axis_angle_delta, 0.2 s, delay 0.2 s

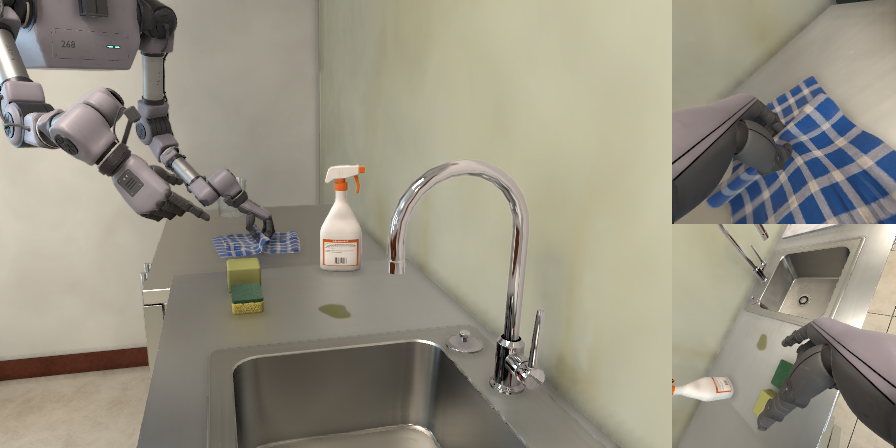R 648 -153 246, -5 88 -46, 82 -23 -53, 71, tips 15 -12 123, 26 103 125, 5 43 74, -11 40 66, -27 38 60. L 282 385 -24, 1 0 -100, -65 -76 -1, 0, tips 17 -45 119, 22 -60 125, 5 -60 124, -12 -58 122, -30 -57 109. Base. Camera 1480 -772 458, -59 77 -25, 79 61 0

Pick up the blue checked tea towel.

right position: 0.0 -0.1 0.0; gripper: 7.0; thumb: 0.0 0.0 0.0; index: 0.0 0.1 0.0; middle: 0.0 0.0 0.0; ring: 0.0 0.0 -0.1; little: 0.0 0.0 -0.1
left position: -0.3 -0.1 0.0; rotation: -0.34 0.92 0.18 0.5; gripper: 0.0; thumb: 0.2 -1.8 -0.8; index: -0.2 1.8 -0.7; middle: 0.0 0.9 -0.3; ring: 0.0 0.3 0.0; little: 0.1 0.2 0.0
base: 0.0 0.0 0.0
